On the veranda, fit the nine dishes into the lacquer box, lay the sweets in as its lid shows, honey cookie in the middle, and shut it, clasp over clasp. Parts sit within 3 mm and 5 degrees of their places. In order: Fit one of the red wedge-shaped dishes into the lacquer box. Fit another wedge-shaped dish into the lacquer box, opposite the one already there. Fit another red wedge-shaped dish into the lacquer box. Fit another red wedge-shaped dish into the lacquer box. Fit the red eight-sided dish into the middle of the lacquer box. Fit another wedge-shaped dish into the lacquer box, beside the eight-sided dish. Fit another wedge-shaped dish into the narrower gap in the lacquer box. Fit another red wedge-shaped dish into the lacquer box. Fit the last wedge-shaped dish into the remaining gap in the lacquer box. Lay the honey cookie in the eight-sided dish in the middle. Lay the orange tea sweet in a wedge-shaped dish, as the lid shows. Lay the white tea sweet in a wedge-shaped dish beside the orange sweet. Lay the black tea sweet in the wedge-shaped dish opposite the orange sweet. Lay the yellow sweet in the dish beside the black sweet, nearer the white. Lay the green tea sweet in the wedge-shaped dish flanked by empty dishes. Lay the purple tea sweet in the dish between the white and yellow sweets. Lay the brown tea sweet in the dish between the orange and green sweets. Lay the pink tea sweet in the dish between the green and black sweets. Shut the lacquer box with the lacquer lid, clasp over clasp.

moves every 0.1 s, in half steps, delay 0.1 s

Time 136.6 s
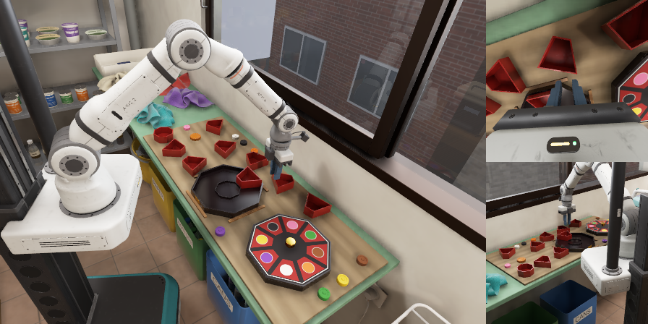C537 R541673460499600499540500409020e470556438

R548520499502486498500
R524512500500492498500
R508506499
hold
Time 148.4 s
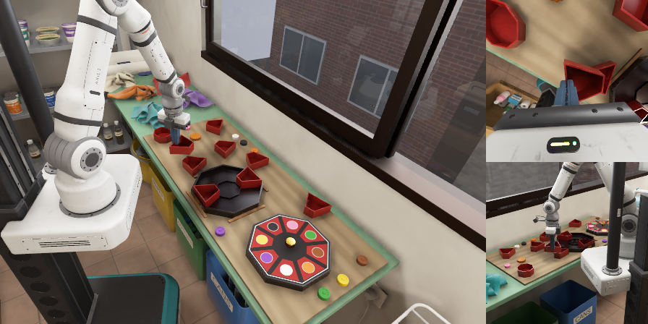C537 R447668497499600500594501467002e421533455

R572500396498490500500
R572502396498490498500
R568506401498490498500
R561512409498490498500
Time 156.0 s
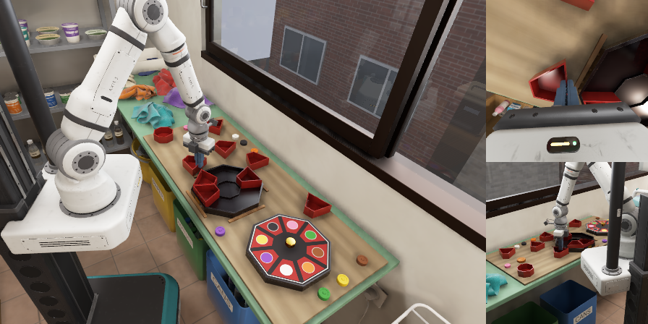C537 R469683484499600500588500452002e441541456

R511432473500518500500
R523434445500536500500
R532450422500550500500
R539472408498560500500
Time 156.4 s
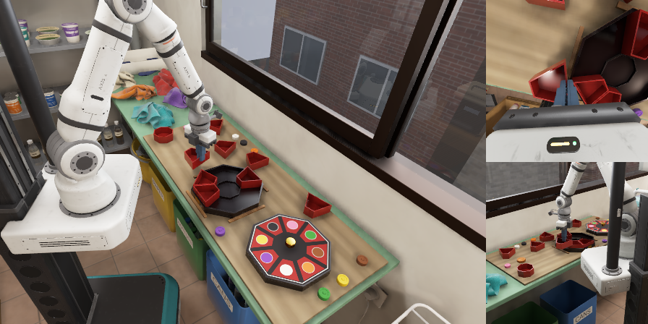C537 R472670476500600500577500437002e435534446

R542490403498566500500
R542498401498568500500
R542500399500566500500
R542500397500566500500
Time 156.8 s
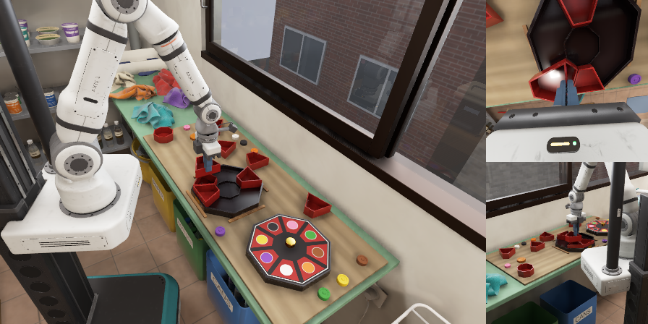C537 R480668456499600500541500409002e436531435

R542502399498566500500
R541508405498564500500
R536514416498556500500
R526516437498542498500
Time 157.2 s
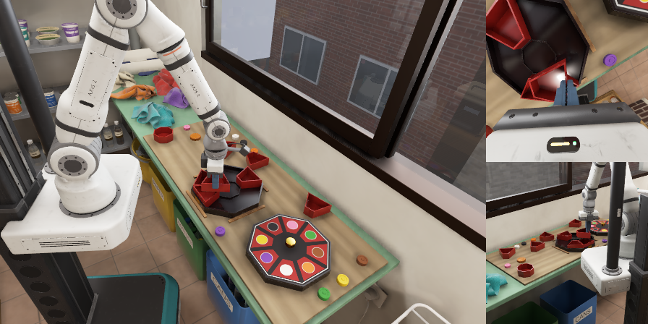C537 R488669436499600501496501400002e440531425

R518516458498528498500
R510512479500514500500
R503506492500506500500
R500502500
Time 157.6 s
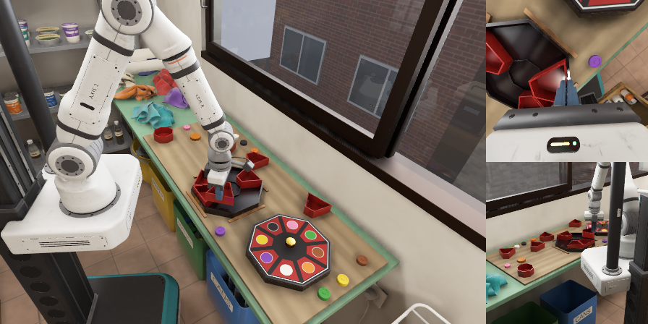C537 R491672428499600500479500402002e445533421

hold
hold
hold
hold
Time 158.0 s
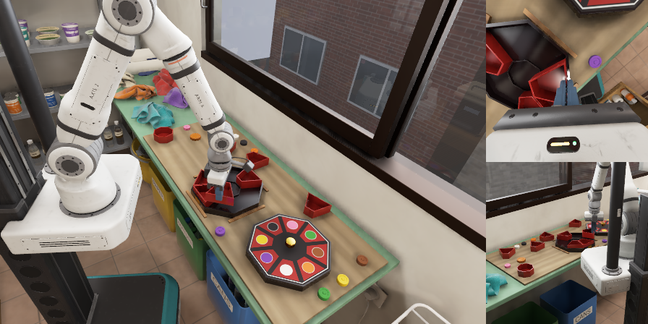C537 R491672428500600500479500402002e445533422

R500500500
R500504500
R500508500
R500512500
R500512500
R500512500
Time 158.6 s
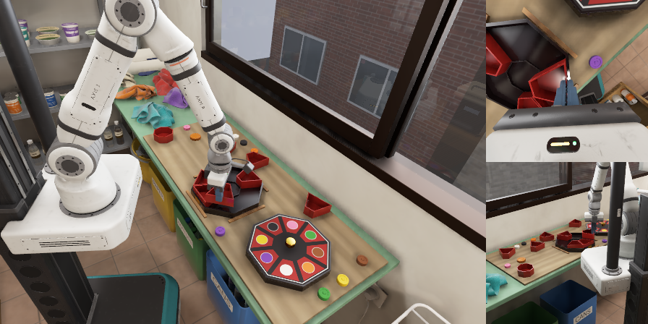C537 R491673428500600500479500402002e446534422

R500512500
R500512500
R500510500
R500510500
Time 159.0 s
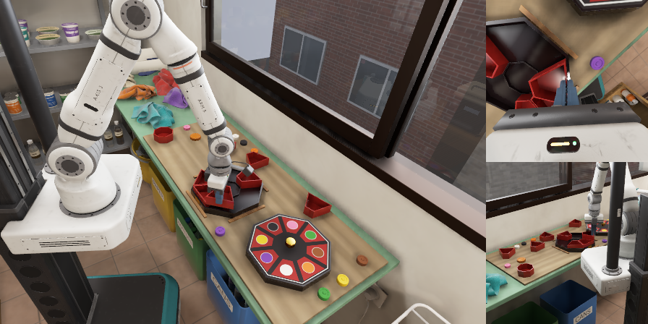C537 R491676428500600500479500402002e449535422

R500512500
R500512502
R500512500
R500510500
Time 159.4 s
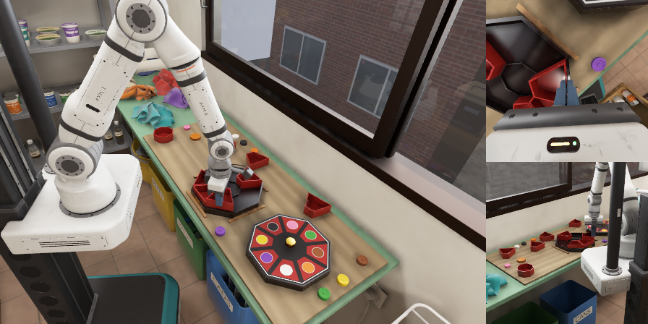C537 R491678428500600500479500402002e451536422

R498512498
R498512500
R500512500
R500510500
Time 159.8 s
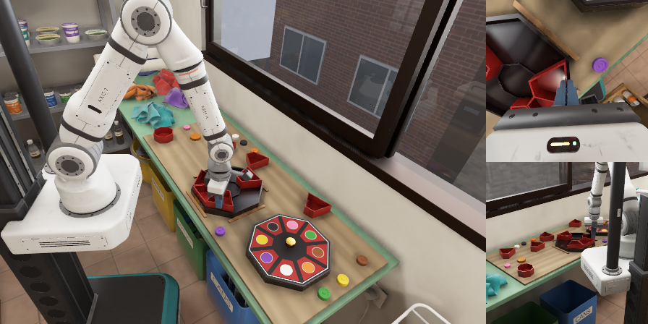C537 R491681428500600500479500402002e453538423

R500508500
hold
hold
R500500500500500500511
hold
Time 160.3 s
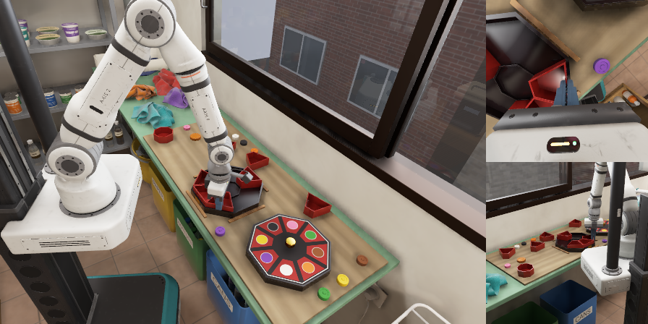C537 R491682428500600500479500402002e454539423

hold
hold
hold
hold
R500486500
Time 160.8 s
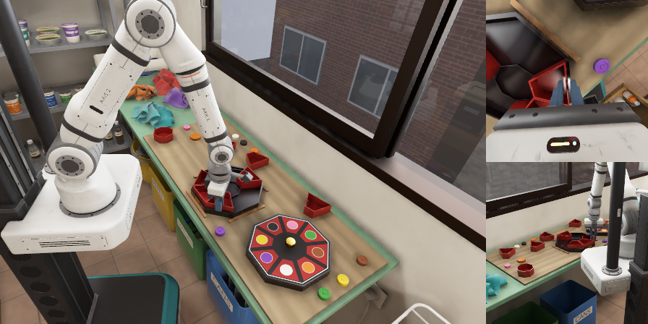C537 R491683428500600500479500402013e454539423

R500468500
R496454502500498500500
R491450511500496500507
R480464536500490500500
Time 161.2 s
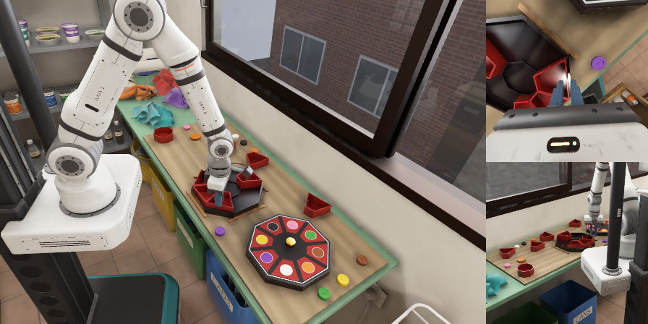C537 R490676429500600500479500402013e450536422

R464480562500482500500
R449494588500474502500
R440498603500468500500
R433500609500466500500
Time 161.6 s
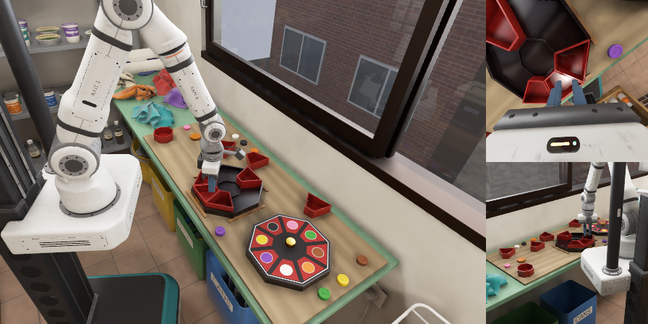C537 R483672443499600500494500400020e442532428

R433500611502466500500
R433500611502466502500
R433500611502464502500
R433500613502464502500
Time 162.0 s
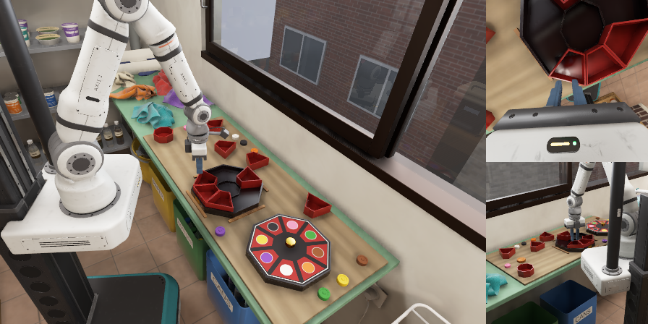C537 R470672466500600499518499402020e435531439

R433500613502466500500
R435500613500466500500
R433500611500466502500
R433502611502466502500
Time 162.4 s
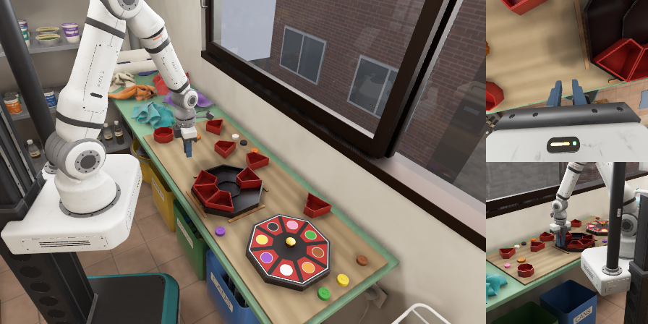C537 R457672489500600499542499409020e428533451

R433500611502466502500
R433500613502466500500
R435502613500466500500
R437510607500466502500
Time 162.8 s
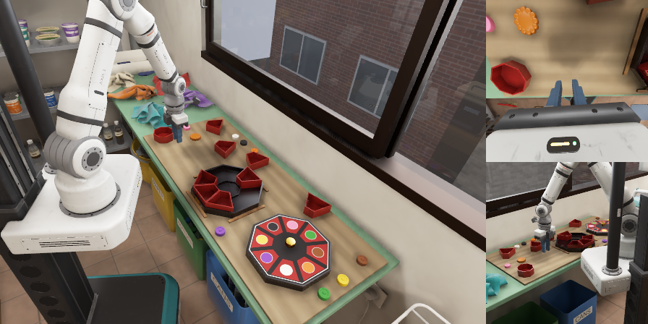C537 R443672512500600499562499422020e422537462

R444518596502470502500
R455522575502476502500
R469520551500484500500
R485514528500492500500
